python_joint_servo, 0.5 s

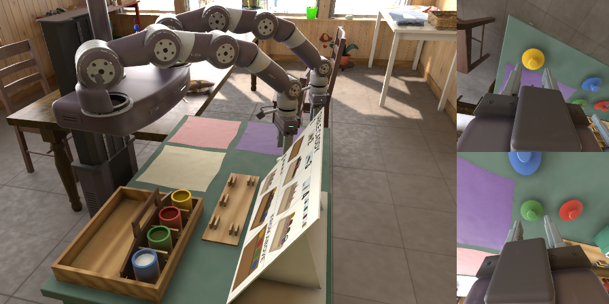R joints -41 79 9 41 0 51 10, 473 174 918, -1 -1 -100, 52 -85 0, 47. L joints 26 77 9 46 1 47 -9, 550 424 915, 1 -1 -100, 30 -95 1, 44. Torso joints 864. Base. Camera 634 -872 1538, -28 81 -52, 95 32 -2
right.servo_j([-0.723, 1.383, 0.151, 0.724, -0.001, 0.888, 0.178])
right.gripper.move(0.047)
left.servo_j([0.452, 1.348, 0.159, 0.806, 0.018, 0.824, -0.160])
left.gripper.move(0.044)
torso.move(0.864)
base.move(0.000, 0.000, 0.000)

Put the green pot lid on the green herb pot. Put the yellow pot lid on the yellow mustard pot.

right.servo_j([-0.723, 1.394, 0.147, 0.714, 0.000, 0.886, 0.178])
left.servo_j([0.452, 1.366, 0.152, 0.788, 0.016, 0.823, -0.158])
